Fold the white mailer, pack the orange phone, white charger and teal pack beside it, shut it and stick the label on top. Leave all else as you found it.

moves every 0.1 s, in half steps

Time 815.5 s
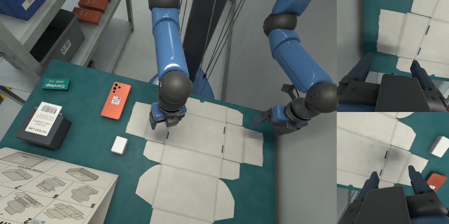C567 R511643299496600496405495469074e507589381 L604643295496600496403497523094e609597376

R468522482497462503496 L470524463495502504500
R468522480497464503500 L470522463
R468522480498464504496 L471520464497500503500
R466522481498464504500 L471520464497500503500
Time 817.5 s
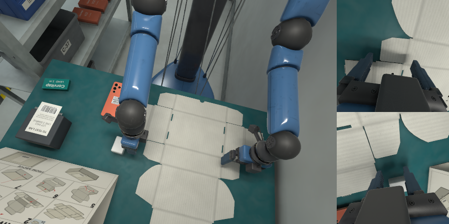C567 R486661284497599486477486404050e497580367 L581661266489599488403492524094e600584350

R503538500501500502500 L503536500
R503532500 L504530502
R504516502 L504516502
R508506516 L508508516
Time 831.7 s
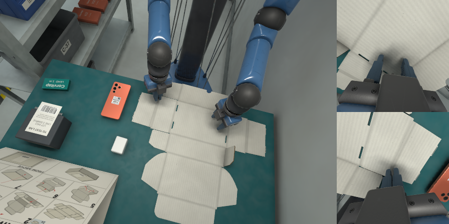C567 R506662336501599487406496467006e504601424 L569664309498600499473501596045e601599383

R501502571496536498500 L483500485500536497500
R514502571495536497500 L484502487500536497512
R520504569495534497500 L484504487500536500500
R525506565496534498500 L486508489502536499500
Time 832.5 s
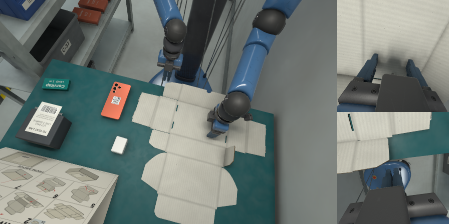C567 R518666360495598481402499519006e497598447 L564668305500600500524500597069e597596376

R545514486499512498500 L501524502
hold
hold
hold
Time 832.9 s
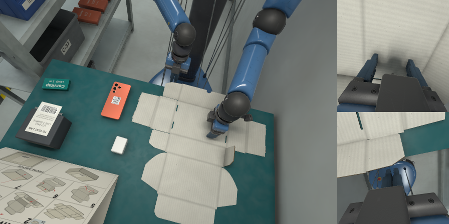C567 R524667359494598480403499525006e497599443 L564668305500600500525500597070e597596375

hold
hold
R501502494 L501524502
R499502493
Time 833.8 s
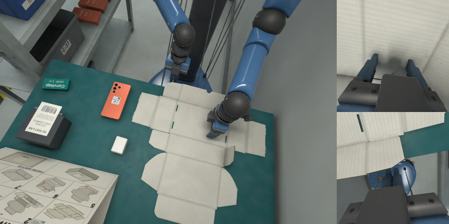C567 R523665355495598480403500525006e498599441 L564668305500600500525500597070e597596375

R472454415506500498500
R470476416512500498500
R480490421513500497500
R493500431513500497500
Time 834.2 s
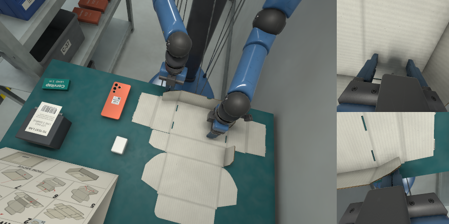C567 R518658338498599486403501524006e504601424 L564668305500600500525500597070e597596375

R516500443512500498500
R539496456510500500500
R554494471
R561498486502500499500
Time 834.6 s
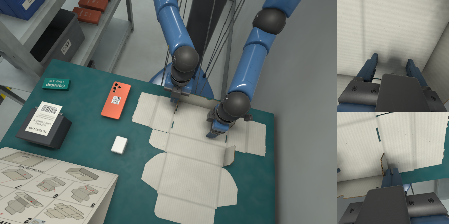C567 R525657329498600493403500524005e508599411 L564668305500600500525500597070e597596375

R561510502
R557520510
R546540519
R535548521
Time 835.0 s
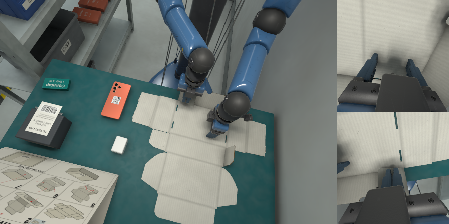C567 R537661332498600493403500524006e510599410 L564668305500600500525500597070e597596375

R519532513
R502514496
R481504461502500496500
R457502432503500495500
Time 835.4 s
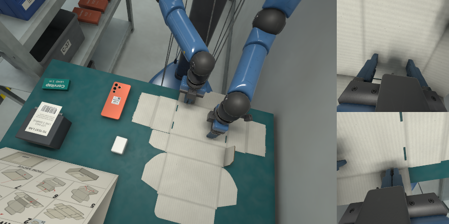C567 R538665331500600493403501524006e510599409 L564668305500600500525500597070e597596375

R438498430503500495500
R427498438502500496525
R431500437502500496500
R442502426502500496540
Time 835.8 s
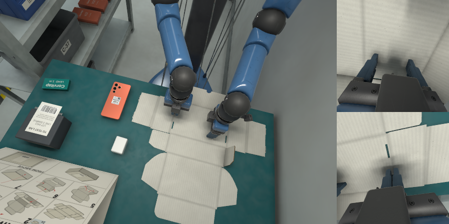C567 R523664317504600495403505524006e509596398 L564668304500600500525500597070e597596375

R450502417503500495540
R455502413503500495540
R456502412502500496540
R460502419502500496540
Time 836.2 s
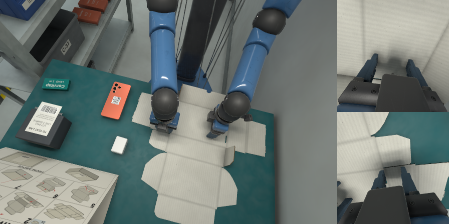C567 R513664299508600498403508524046e506587378 L564668304500600500525500597070e597596375

R474500449500500497540
R490502482500500500534
hold
hold
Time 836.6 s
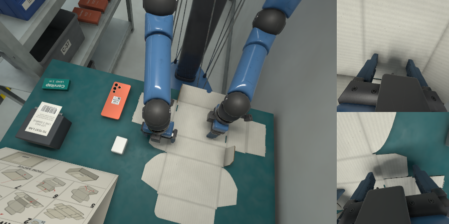C567 R510664293509600498403509524094e504582370 L564668304500600500525500597070e597596375

hold
hold
hold
R500506497
hold
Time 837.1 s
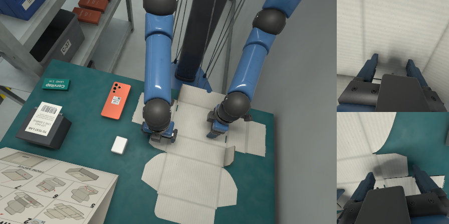C567 R510664293509600498403509524094e504582370 L564668304500600500525500597070e597596375

hold
hold
R501512494
R501522494
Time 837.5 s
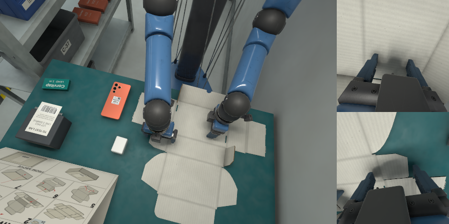C567 R510666293509600498403509524094e504582369 L564668304500600500525500597070e597596375

R503522495
R506518495
R515510493
R525508490
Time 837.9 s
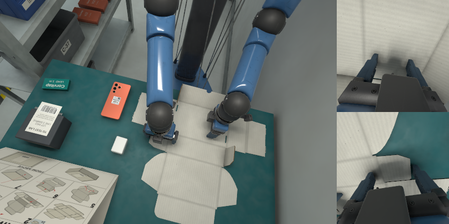C567 R511668293508600498403508524094e505579367 L564668304500600500525500597070e597596375

R521508491
R512504493
R513490494
R515474493
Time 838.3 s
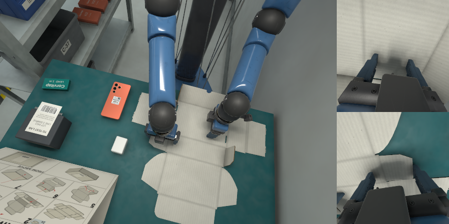C567 R512666292507600498403507524094e506580367 L564668304501600500525500597070e597596375

R519464492
R525462490
R530466489
R537472488
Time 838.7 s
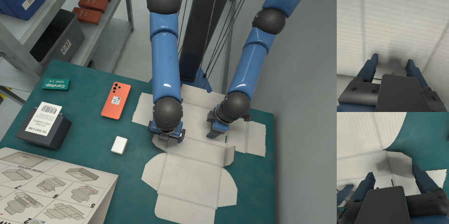C567 R516657292506600498403507525094e507581369 L564668304500600500525500597070e597596375

R547482485496500495500
R559492483492500496483
R563504482488500494500
R559520483485498494466
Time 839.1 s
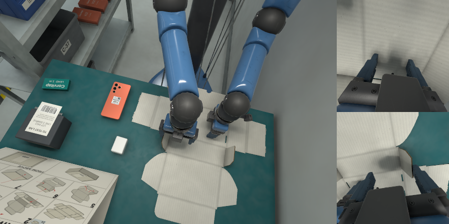C567 R525651289503600493403505525093e511581370 L564668304500600500525500597070e597596375

R553538485485498494500
R544556487485498491460
R526572491491498492474
R509572495495500494487
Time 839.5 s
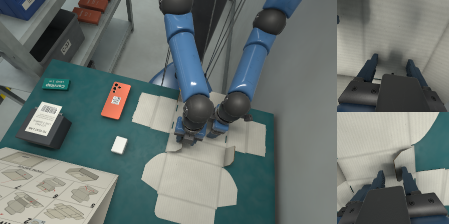C567 R534660287503599486403507524037e515582371 L564668305500600500525500597070e597596375

R510546490
R506538495
R503522497
hold
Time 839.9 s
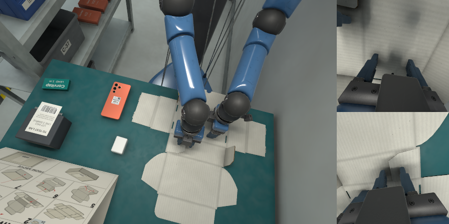C567 R534666287505599484403509524034e516580369 L564668305500600500525500597070e597596375

R499504496
hold
hold
R487480484
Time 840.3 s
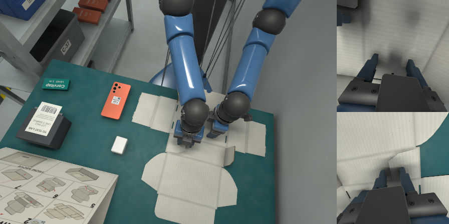C567 R534665287505599484403509524034e516580369 L564668305500600500525500597070e597596375

R473458476502498499496
R460458483
R455470498501500502494
R455490498502502506500
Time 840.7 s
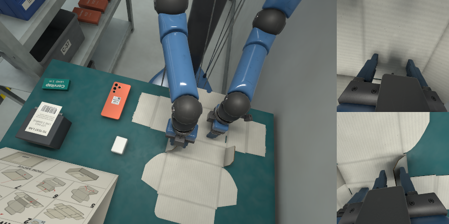C567 R525656285505599484403508524031e512582371 L564668305500600500525500597070e597596375

R457508491503502510500
R457516486503502510500
R461516488503502510500
R477510491
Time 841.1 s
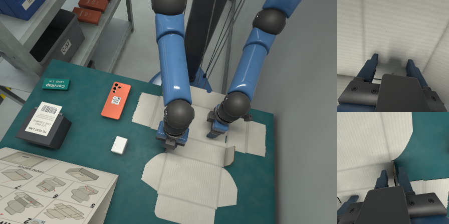C567 R517659283497599486403501525028e510580368 L564668305500600500525500597070e597596375

hold
R497504497501500502497
R500504497501500502472
hold
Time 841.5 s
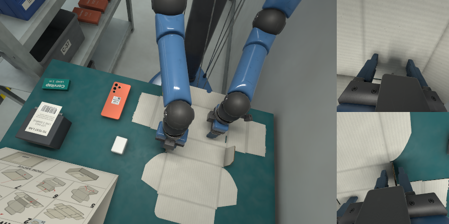C567 R516659283497599486403500525028e510579367 L564668305500600500525500597070e597596375

hold
hold
hold
hold
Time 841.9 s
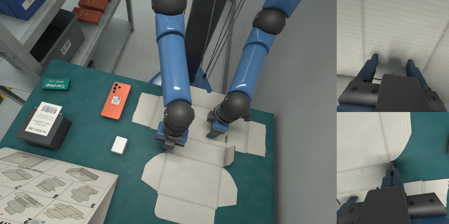C567 R517659283497599486403500525006e510579367 L564668305500600500525500597070e597596375

R499502498
R502490509
R506480523
R508474529
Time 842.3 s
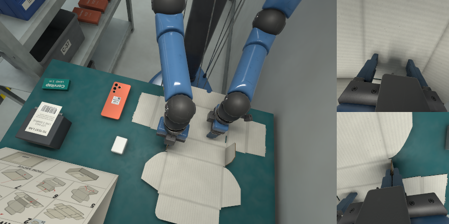C567 R517656287496599486403500525006e510583372 L564668305500600500525500597070e597596375

R510474531502500499500
R511478532
R512484537
R512490540 L501528502500498497500
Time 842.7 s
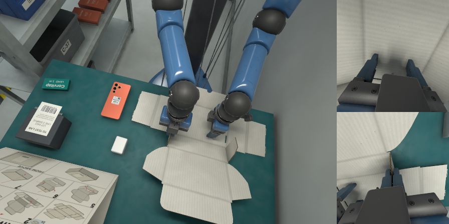C567 R519653295497599485403500525007e510589381 L564668305499600500525500597070e597596376

R511494542
R513500541
R513506538502500499500 L503526500
R508508529490500503500
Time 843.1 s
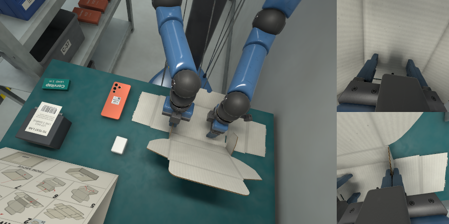C567 R522654304497599485403501525006e510593390 L564668305500600500526500597070e597596376

R506510523479500506500
R508510519472500507500
R505512516468500508500
R504514515468500508500
